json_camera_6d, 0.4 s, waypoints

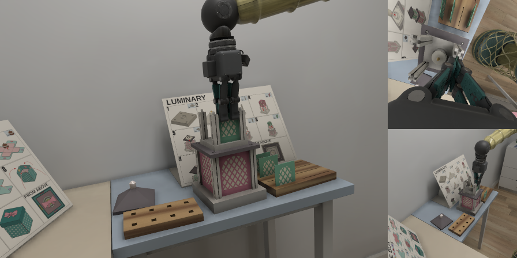R 83 -37 658, 10 97 20, 36 16 -92, 1. Camera 335, -10 -97 -20
{"arm": {"position": [0.083, -0.037, 0.658], "rotation": [0.928, -0.166, 0.335, 0.360, 0.156, -0.920], "gripper": 0.001}}

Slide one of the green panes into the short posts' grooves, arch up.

{"arm": {"position": [0.083, -0.036, 0.659], "rotation": [0.928, -0.165, 0.335, 0.360, 0.155, -0.920], "gripper": 0.011}}
